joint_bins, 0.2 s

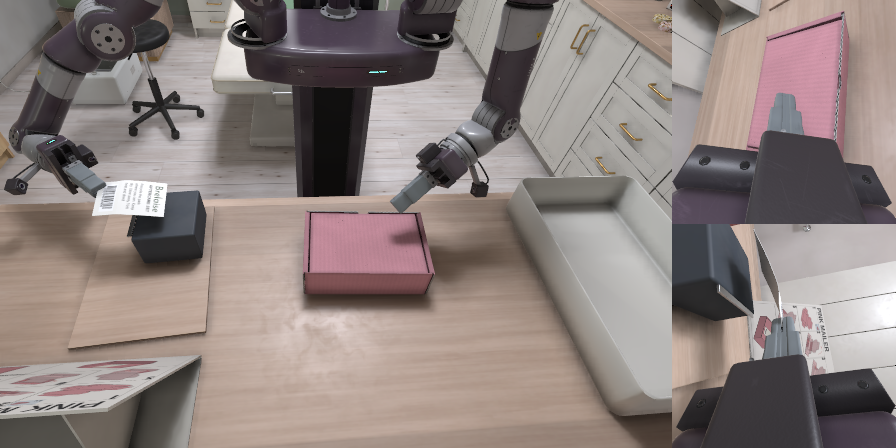R joints 67 75 37 27 -110 -106 -53, 402 -473 957, 66 75 0, -1 0 100, 0. L joints 10 29 47 94 -79 -56 -36, 461 75 956, 38 -76 -53, -78 4 -62, 0. Torso joints 769. Base. Camera 927 -103 1446, -65 9 -76, 8 100 5

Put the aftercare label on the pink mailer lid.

128 128 128 128 128 128 128 0 128 128 128 128 128 128 128 0 128 128 128 128
